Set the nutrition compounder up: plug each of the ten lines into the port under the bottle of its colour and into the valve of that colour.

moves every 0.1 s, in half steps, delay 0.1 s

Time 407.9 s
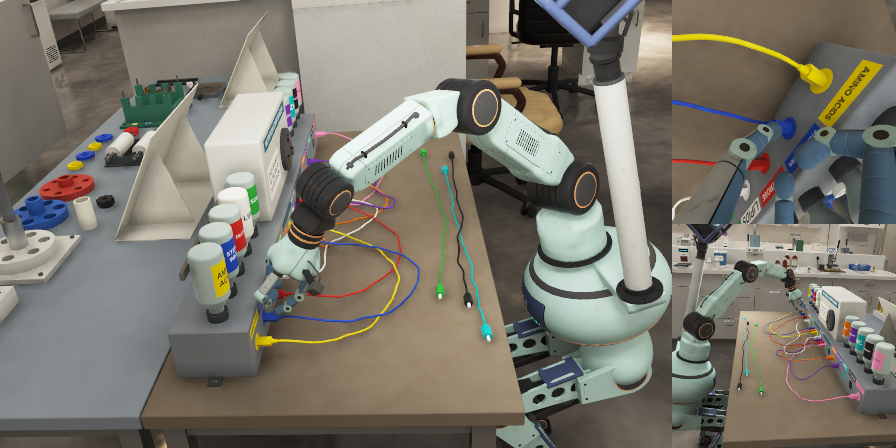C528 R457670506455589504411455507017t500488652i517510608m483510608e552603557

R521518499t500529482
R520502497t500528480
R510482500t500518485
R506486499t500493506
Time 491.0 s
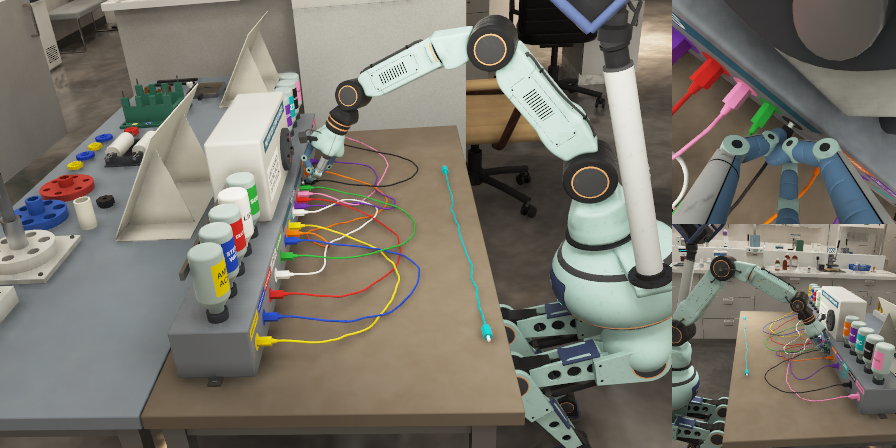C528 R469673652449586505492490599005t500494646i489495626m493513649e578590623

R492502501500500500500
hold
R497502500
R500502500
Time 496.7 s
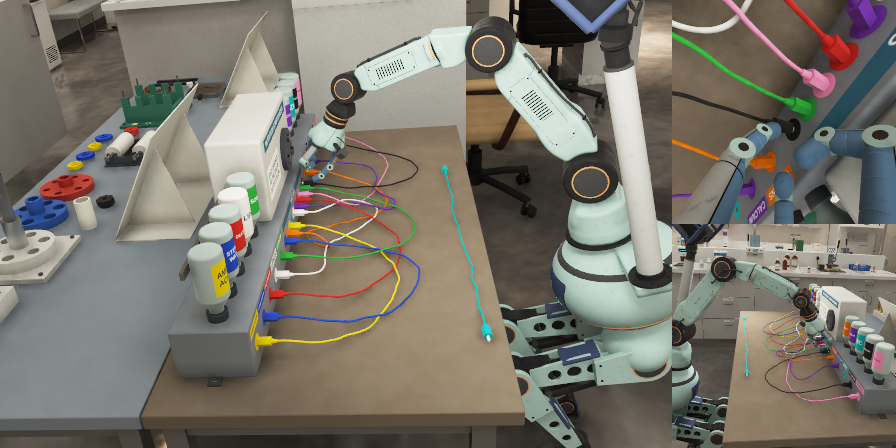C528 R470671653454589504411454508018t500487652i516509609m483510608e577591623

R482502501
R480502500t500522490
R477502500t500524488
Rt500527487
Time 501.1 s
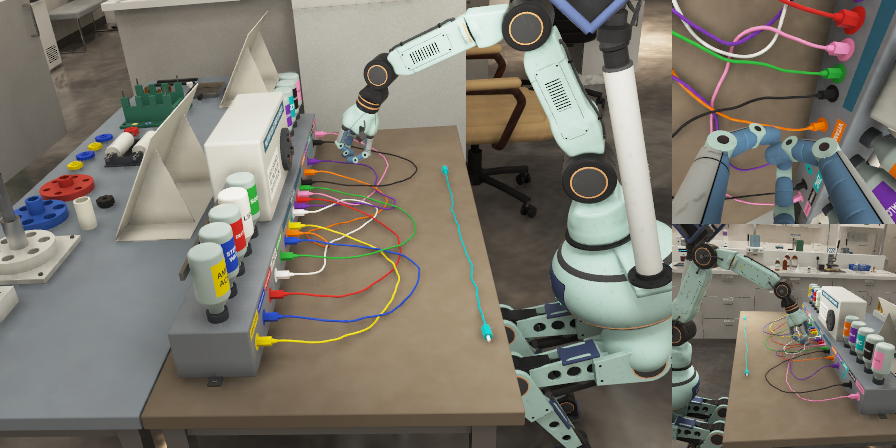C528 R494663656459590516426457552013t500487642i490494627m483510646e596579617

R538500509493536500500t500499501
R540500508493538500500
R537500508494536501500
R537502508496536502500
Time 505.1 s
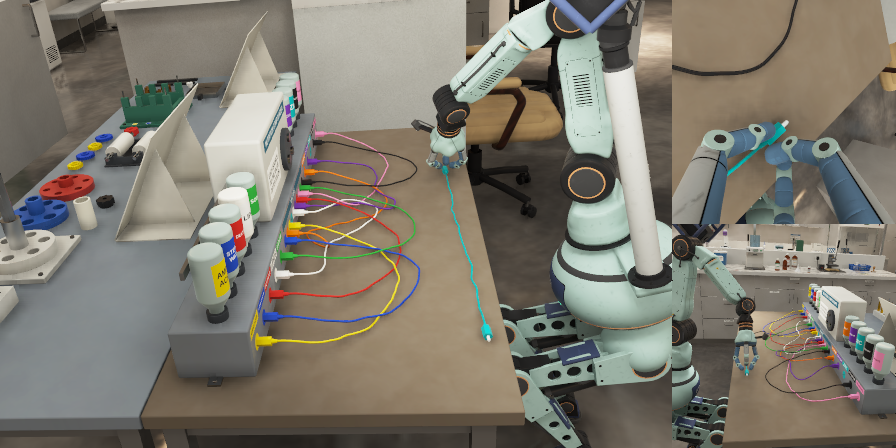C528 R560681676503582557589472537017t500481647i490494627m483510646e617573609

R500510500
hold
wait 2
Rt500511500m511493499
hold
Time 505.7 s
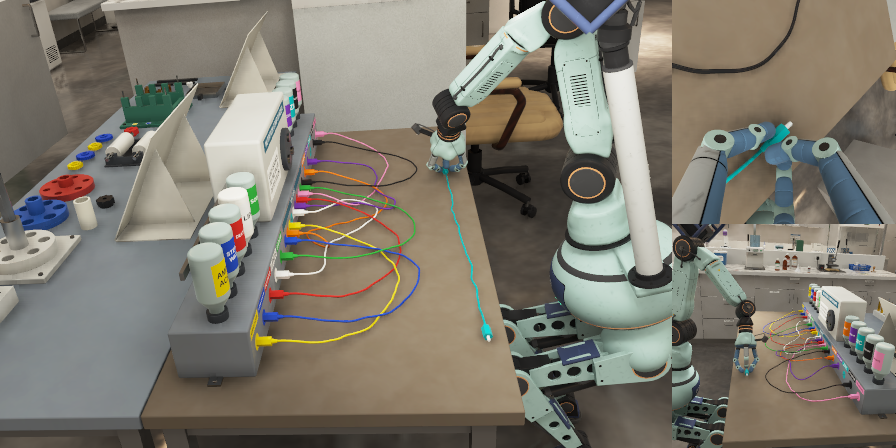C528 R560683676503582557589472537017t500481647i490494627m483510646e615573610

hold
Rt500509498m510494497
Rt500513496m514490494
Rt500516494m515489493
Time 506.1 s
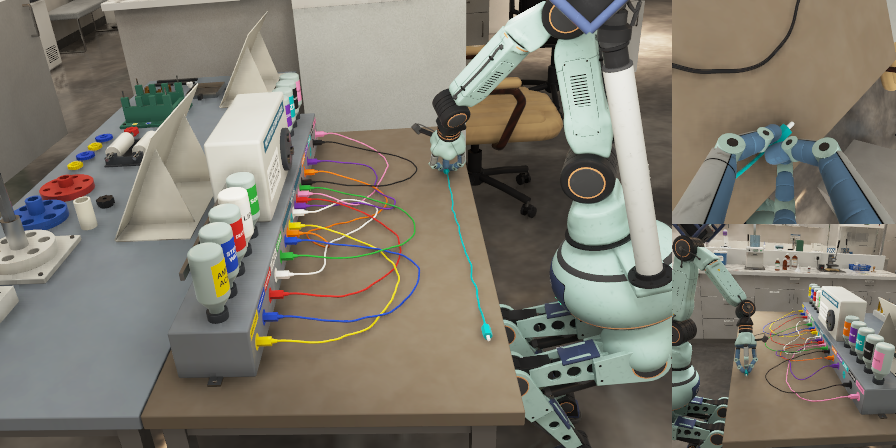C528 R560683676503582557589472537008t500488648i490494627m490508648e615573610

Rt500516492
Rt500515491
Rt500513491
hold
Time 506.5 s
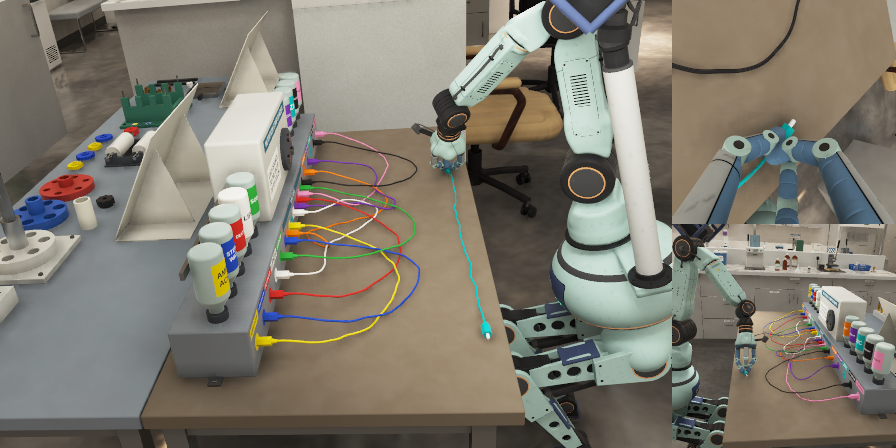C528 R560683676503582557589472537005t500494647i490494627m493512649e615573610

hold
hold
hold
hold
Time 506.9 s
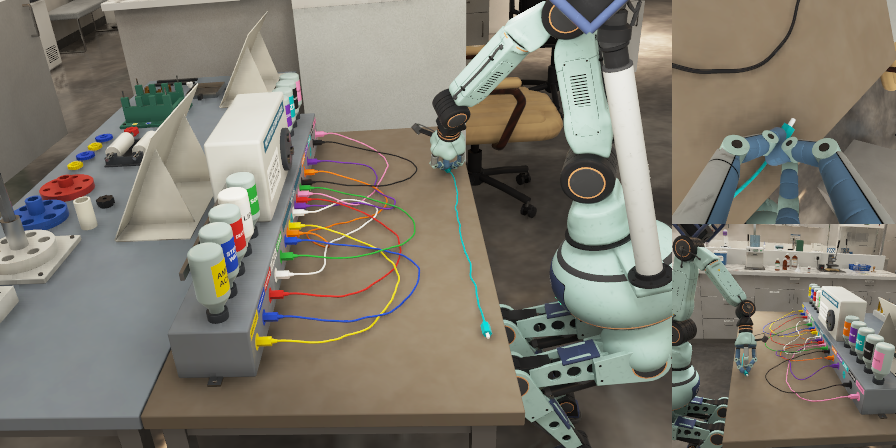C528 R560683676503582557589472537005t500494646i489494627m494512649e615573610

R500498500
R500488500500500503500
R500476500504500505500
R497462500506500509500
R489454501506498512500
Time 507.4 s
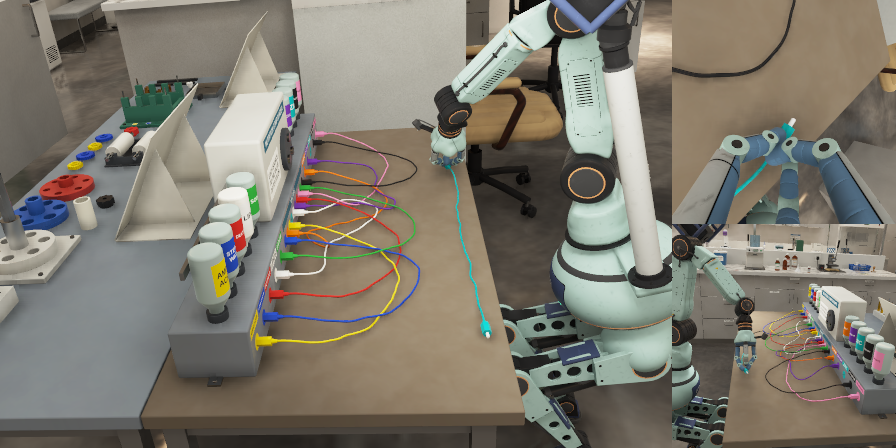C528 R560679676500581558589474536005t500494646i489494627m494512649e617573609

R474450505506498515500
R458448508505496514500
R439450514501490508500
R424450517499486504500
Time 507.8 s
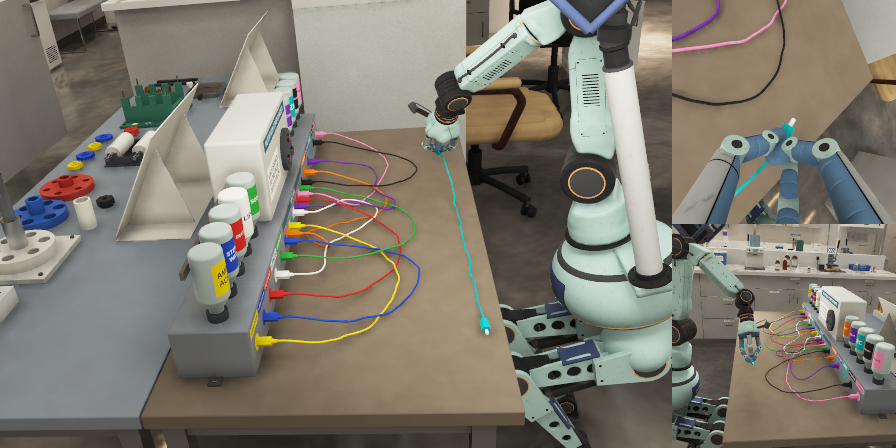C528 R554670677492579561591480537005t500494646i489494627m494512649e623572606

R415454518497482500500
R410454519495478496500
R410456522494474495500
R409460521492470497500
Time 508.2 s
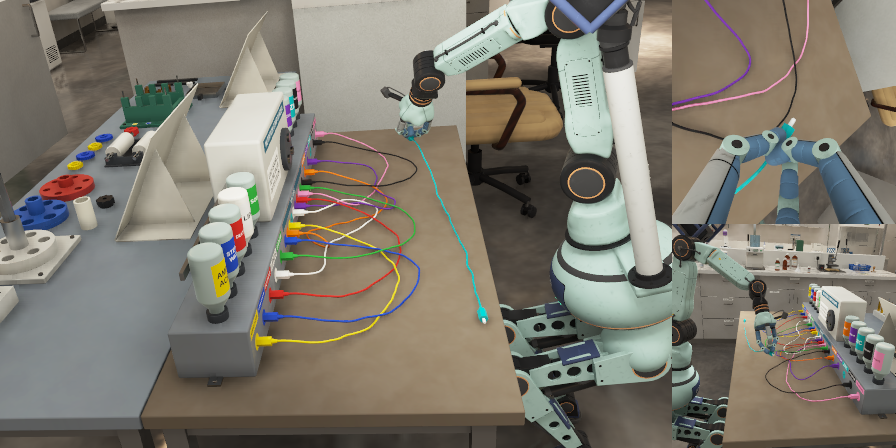C528 R536659681485580557585482549005t500494646i489494627m494512649e616573609

R410462522494466498500
R413464521494464498500
R415466523496464499500
R419470524497464500500
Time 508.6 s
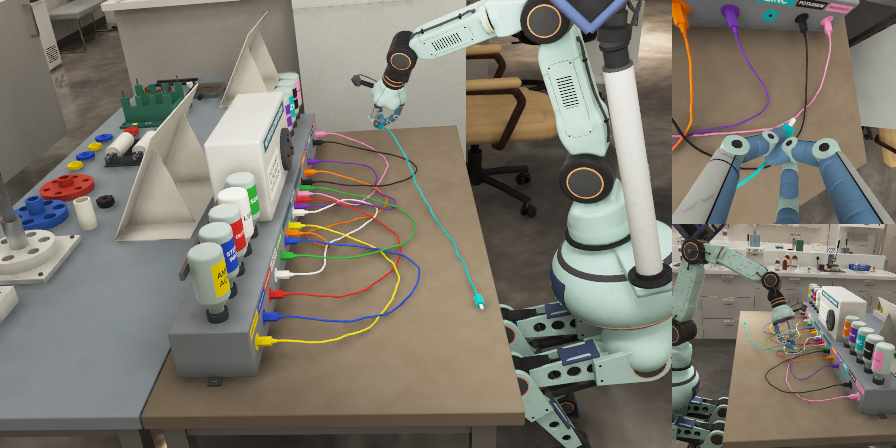C528 R514650686473584546568483571005t500494646i489494627m494512649e606576614

R425476523499462502500
R429480524499464502500
R428484525500464503500
R428492525501462506500
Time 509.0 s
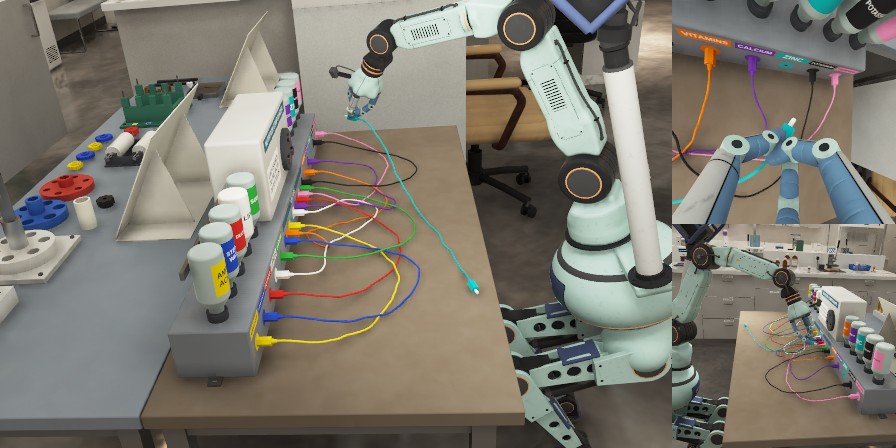C528 R500646690463585537550484585005t500494646i489494627m494512649e595580621

R433506532501464506500
R441524538500464503500
R468554541498466499500
R499576537495468496500
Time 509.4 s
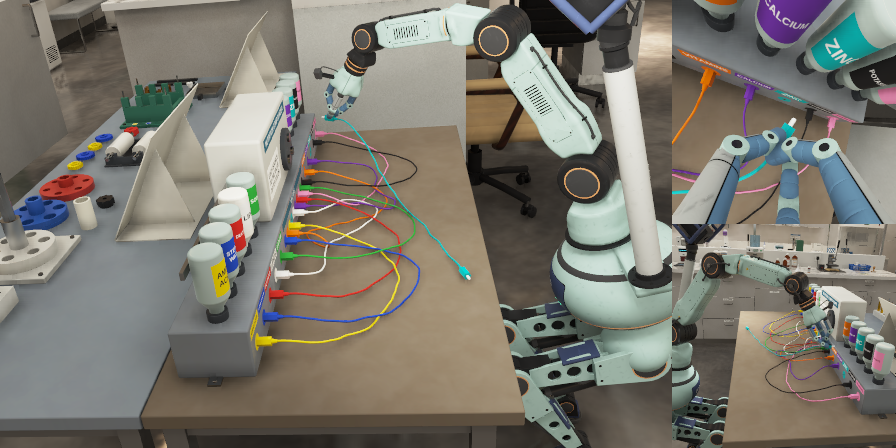C528 R483648697452584524522486596005t500494646i489494627m494512649e585587631

R517586533492472494500
R518584526492478494500
R500572520494480498500
R477558513496482502500
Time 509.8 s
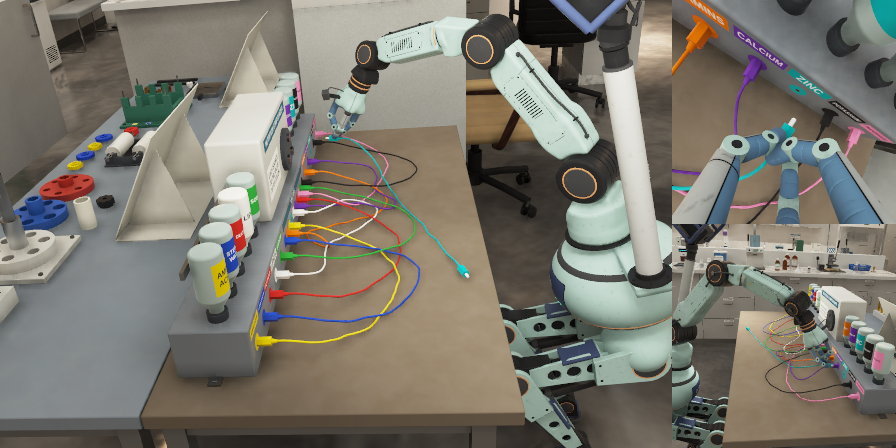C528 R486666703452587510503491600005t500494646i489494627m494512649e580594640

R464540508498486503500
R462526504500492503500
R478512503
R493502500
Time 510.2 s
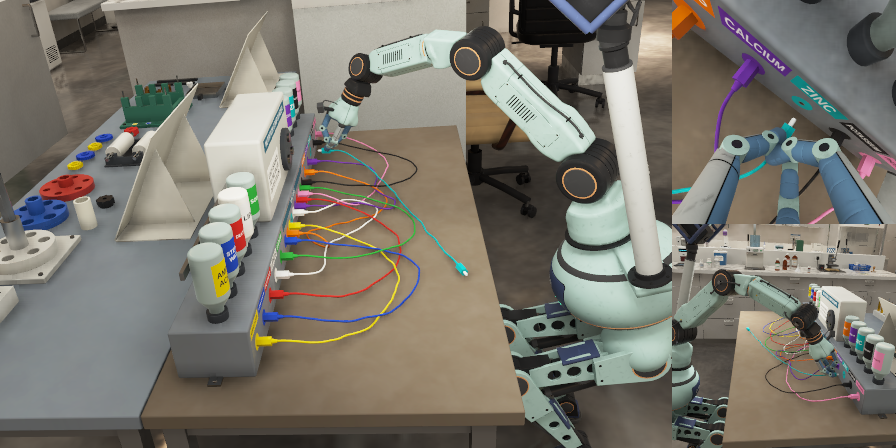C528 R479674705450586504494492599005t500494646i489494627m494512649e574601646

hold
hold
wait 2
R500500500500498500500
hold
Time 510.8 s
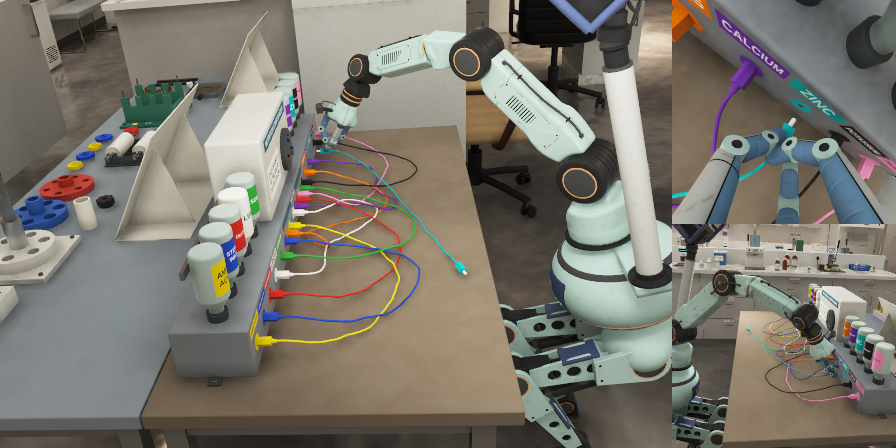C528 R478674705450586505494491599005t500494646i489494627m494512649e574602646

R497500500500500500500
R493500500
R490502500
R491502498500502497500
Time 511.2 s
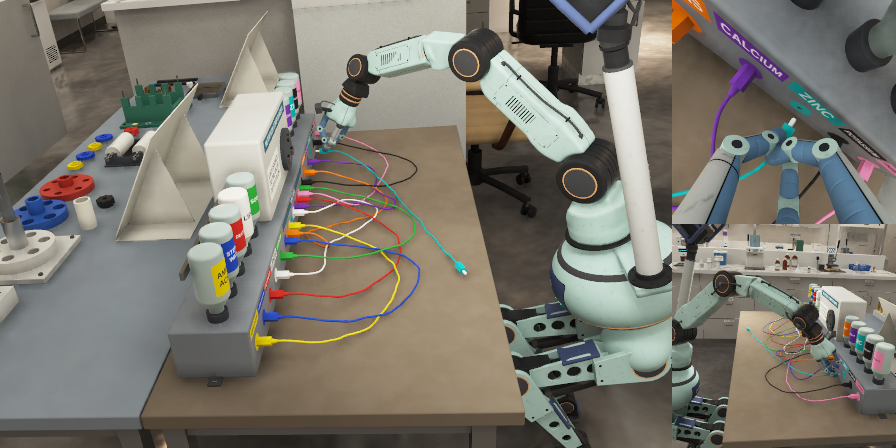C528 R477674705450586504494491599005t500494646i489494627m494512649e574602646

R491500498
R491498498
R492500501
R490500500500500497500
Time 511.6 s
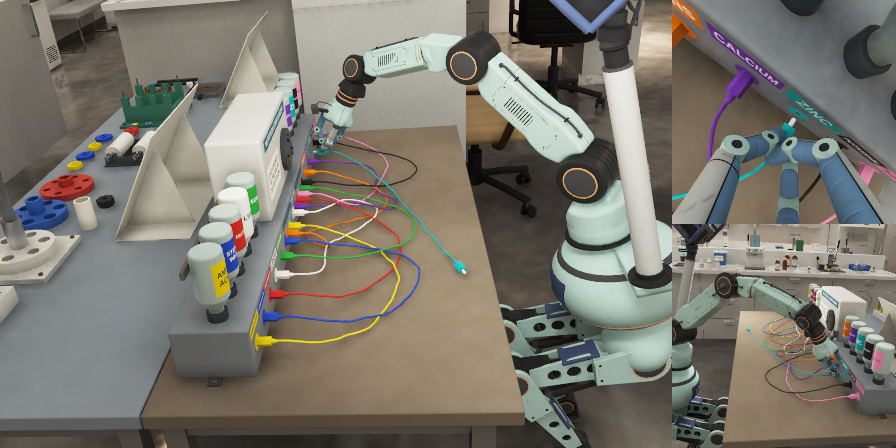C528 R476674704451587505495492600005t500494646i489494627m494512649e572604647

R491500498
R492500501500500503500
R497502500500500510500
R500504500500498513500
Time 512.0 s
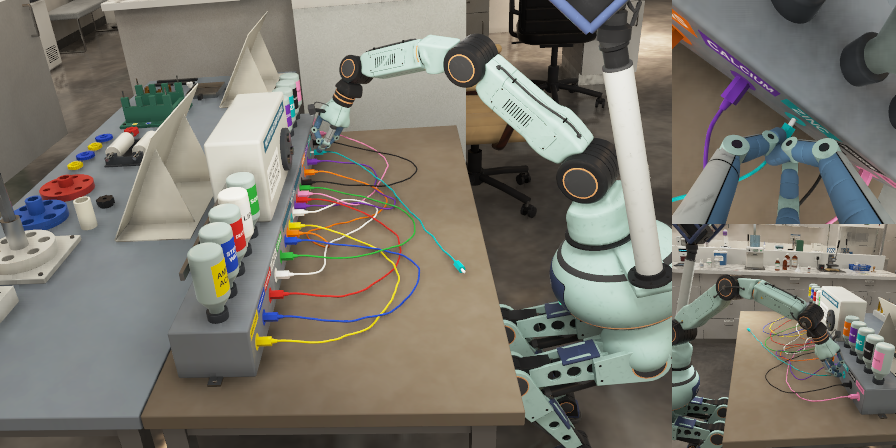C528 R474674705450587505495492600005t500494646i489494627m494512649e571606647

R498500503500492503500
R494496505500486487500
R492496501500496480500
R492496497499512482500
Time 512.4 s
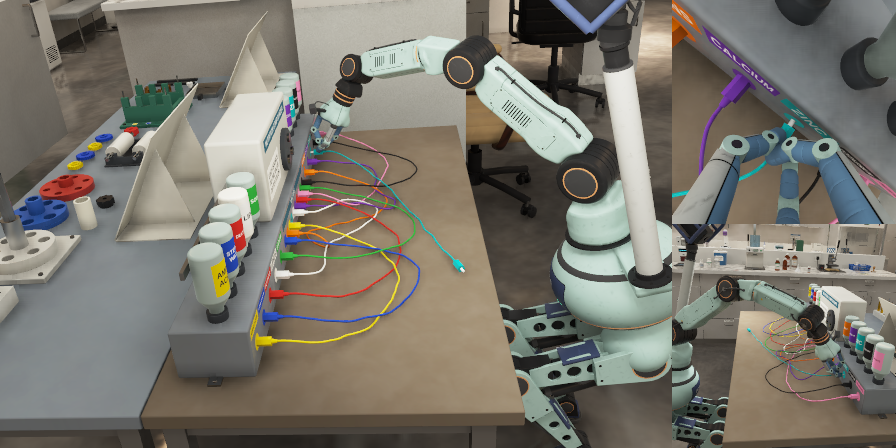C528 R473674705452588502489492599005t500494646i489494627m494512649e570607649

R495498494500520497500
R496504495501518511500
R498504499502504514500
R496504502501490511500
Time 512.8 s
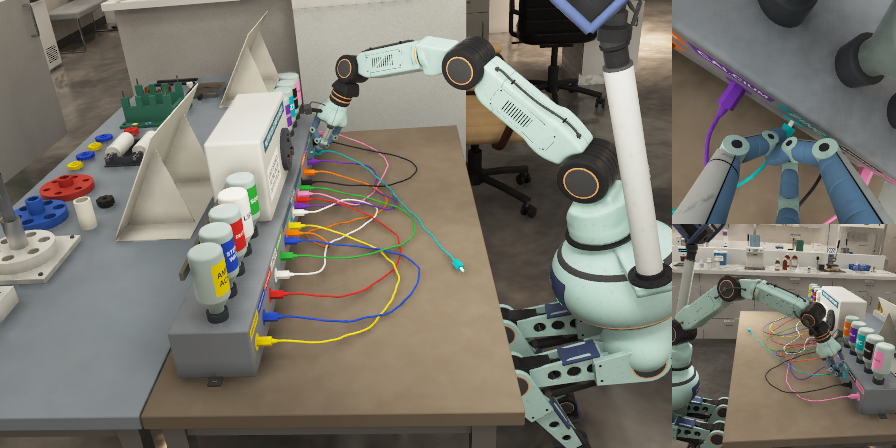C528 R473674704452588507500492600005t500494646i489494627m494512649e570607647

R493502502500490503500
R492500501500496497500
R490500500499500494500
R490500500499500494500
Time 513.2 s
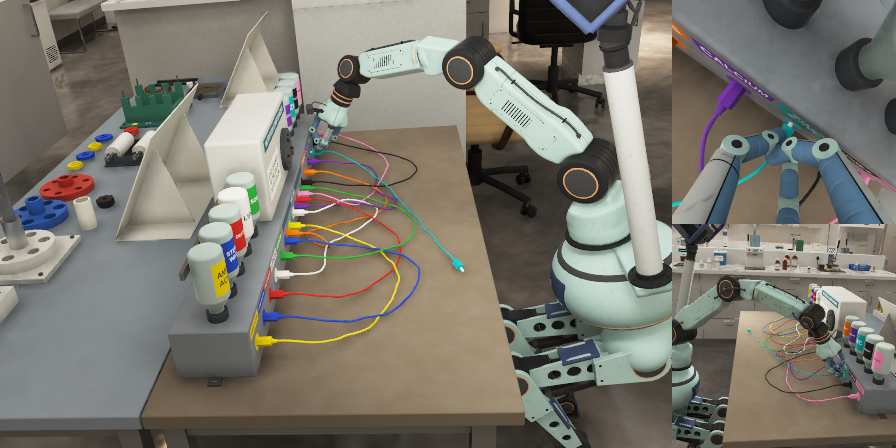C528 R472674705451587505495492600005t500494646i489494627m494512649e570607648

hold
R493502500500500503500
R497504500
R498502499500500503500
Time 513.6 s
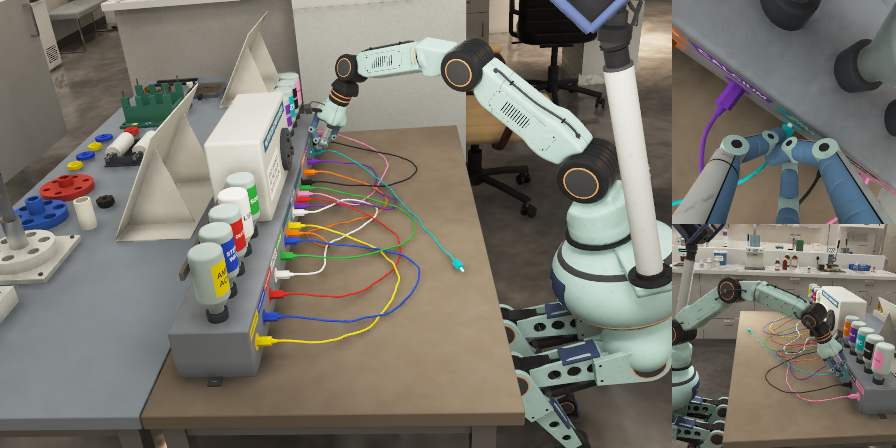C528 R472674705452588505495492600005t500494646i489494627m494512649e569608649

R498502499
hold
hold
Rt500483500m489506500
Rt500487497m490506499
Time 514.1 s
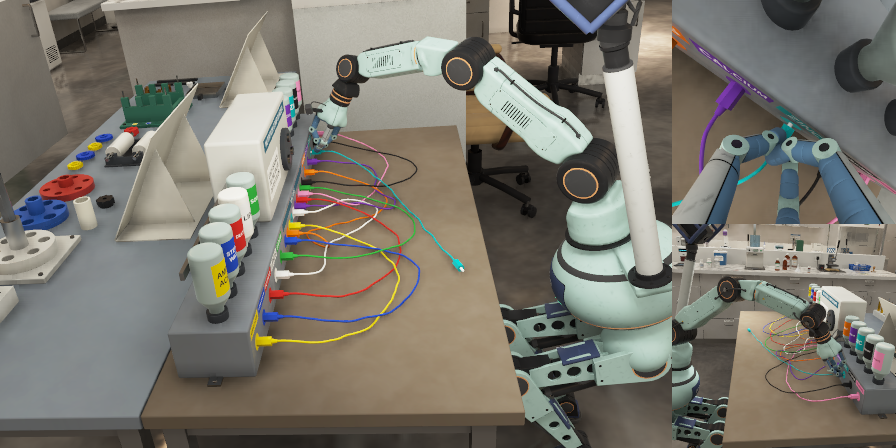C528 R472674705452587505495492600005t500494646i489494627m494512649e569608648

Rt500487497m490507499
Rt500489500m493502500
Rt500494503m497496500
Rt500498503m498494499
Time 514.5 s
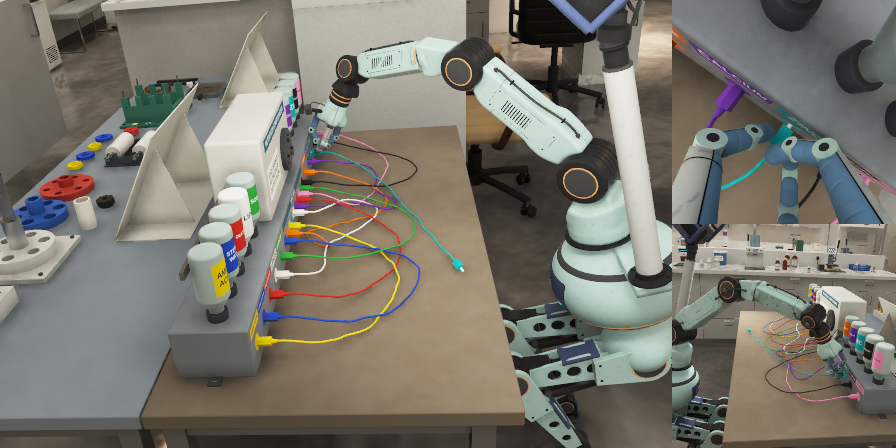C528 R472674705452587505495492600020t500480643i490494627m485517648e569608648

Rt500502502
Rm500497499
hold
hold
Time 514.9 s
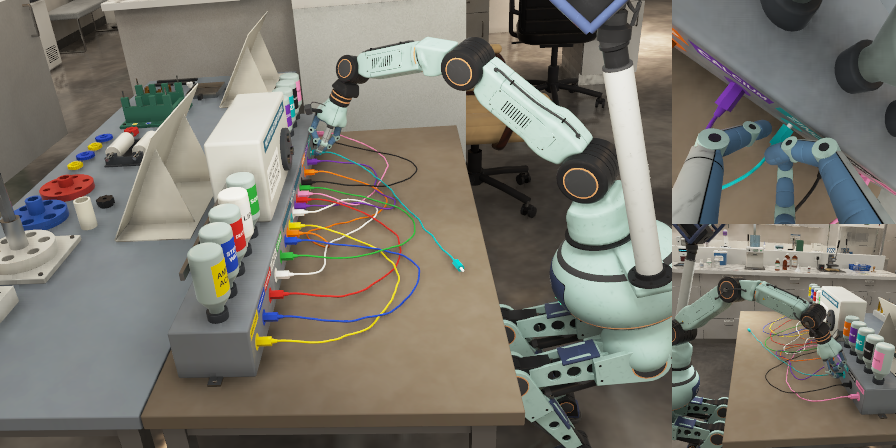C528 R472674705452587505495492600022t500477647i490494627m483512647e569608648

Rm500499500
R506498499500498500500
R518494499503494500500
R526490499514476498500
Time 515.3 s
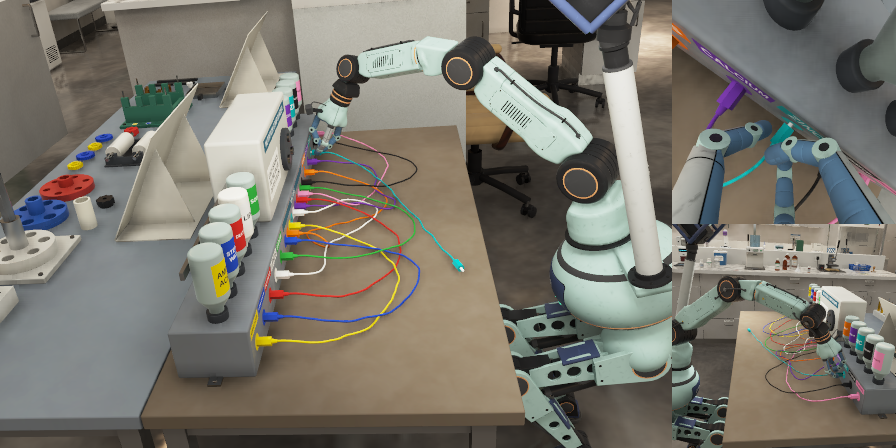C528 R473674705451587504494492599021t500477647i490494627m482511647e570607648

R526490499528450496500
R519494502536430495500
R512496501543418493500
R507498500548410494500
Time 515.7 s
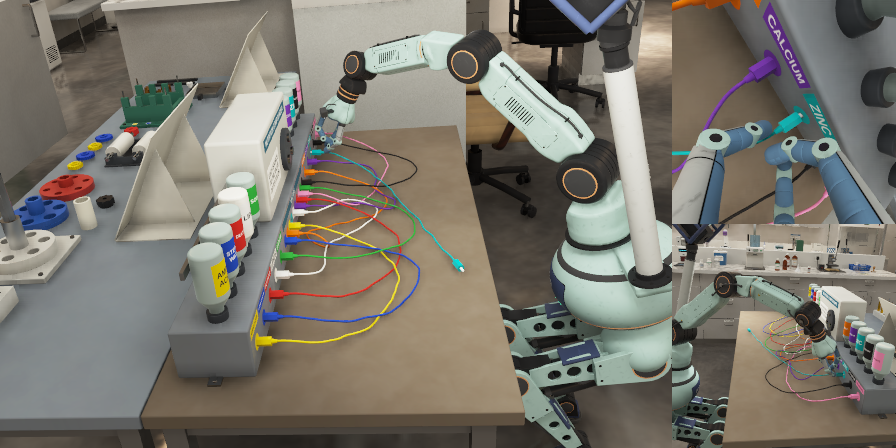C528 R477672705452588504456472585021t500477647i490494627m482510647e573603647

R502498497549408495500
R501500498548412494500
R500500500542422494500
R499500502531444496500
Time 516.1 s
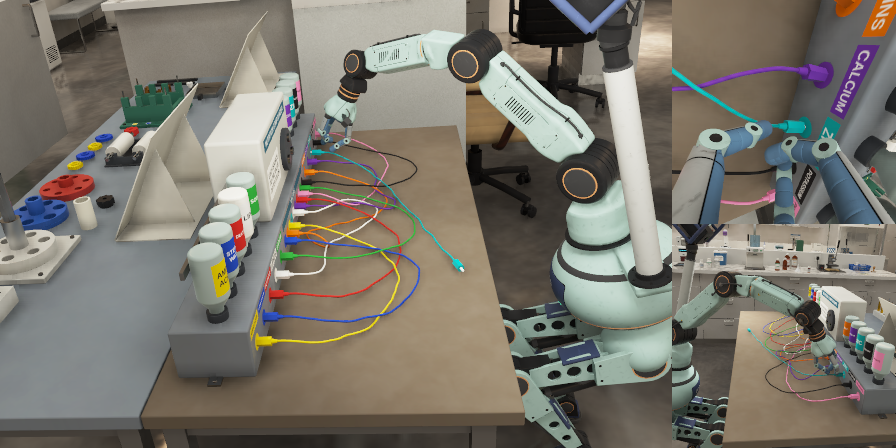C528 R478671704453588504415454527021t500477647i490494627m482510647e573603647

R500500500514474498500
hold
R500500500
hold
Rt500517501i518511490m503498479
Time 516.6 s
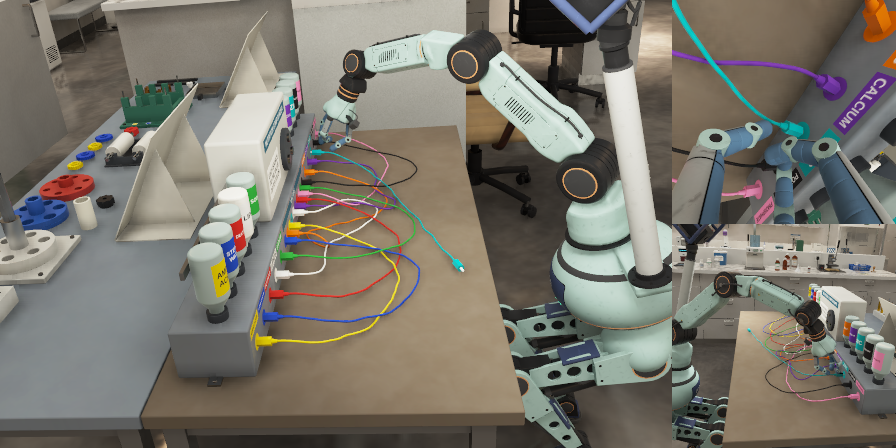C528 R478671704453588504412453507021t500477647i490494627m482510647e573603647

R498500499t500522500i525515483m501499462
R498502499499502502500m499500467
R498506499t500509499
R498508499t500504499i505503498m497502495
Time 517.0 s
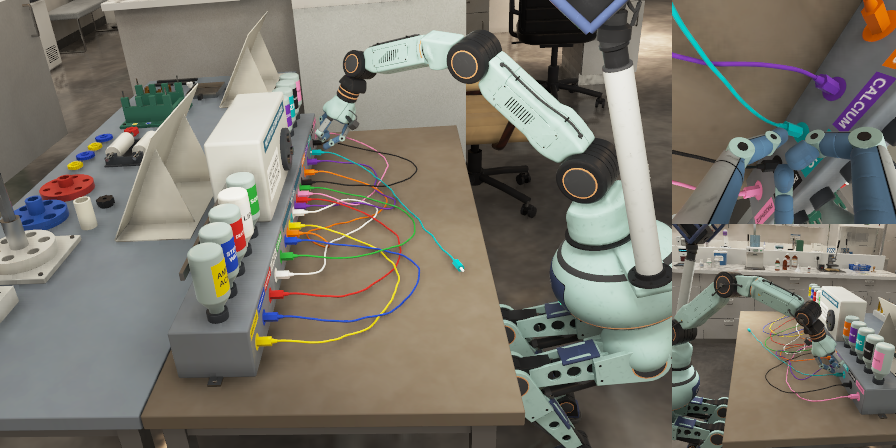C528 R478672704453588504412453508006t500497647i512507610m485508611e573603647

R497510498i504502498m499501498
Rt500501500
Rt500500501
R497500500t500501500
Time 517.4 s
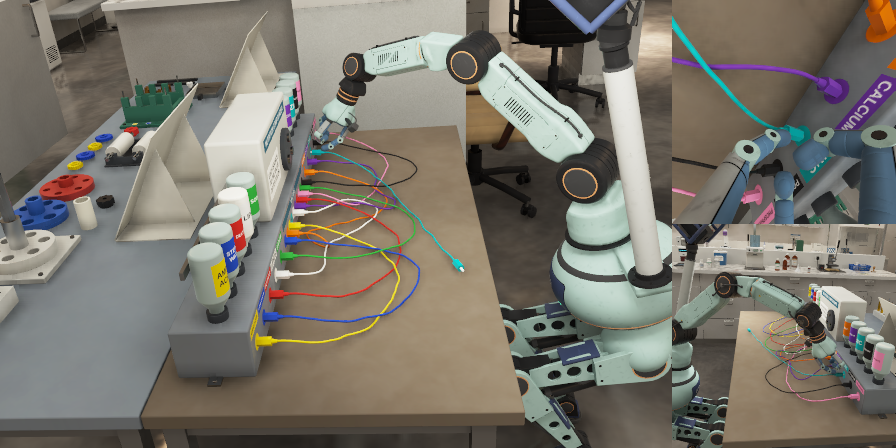C528 R477673704453588504412453508009t500500647i516509608m484510608e572604647

R493500502t500500499
R492500501t500500499
R492500501
R490498503
